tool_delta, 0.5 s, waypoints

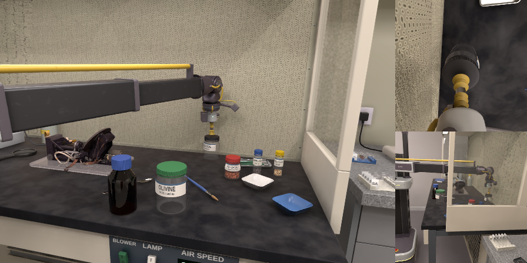R 62 237 997, 5 100 7, 17 6 -98, 40. Camera 337, 1 22 97, 100 -3 0

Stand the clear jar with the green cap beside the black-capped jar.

R463577445531535500500
